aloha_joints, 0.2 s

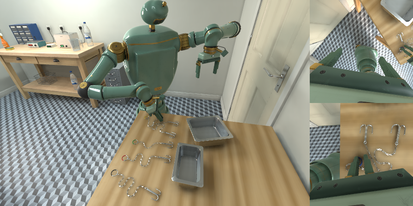R joints 69 49 -78 122 82 -75 29, 448 -111 17, 21 40 -89, 90 -44 1, 15. L joints 124 47 -96 118 145 -112 107, 433 189 227, 0 0 -100, 0 -100 0, 110. Torso joints 252. Camera 1069 -379 585, -77 29 -56, 39 92 -5
[2.159, 0.821, -1.678, 2.052, 2.530, -1.963, 1.867, 1.00, 1.207, 0.857, -1.362, 2.134, 1.436, -1.303, 0.498, 0.14, 0.252]

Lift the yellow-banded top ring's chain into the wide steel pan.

[2.159, 0.821, -1.678, 2.052, 2.530, -1.964, 1.867, 1.00, 1.211, 0.867, -1.361, 2.145, 1.445, -1.305, 0.496, 0.14, 0.252]
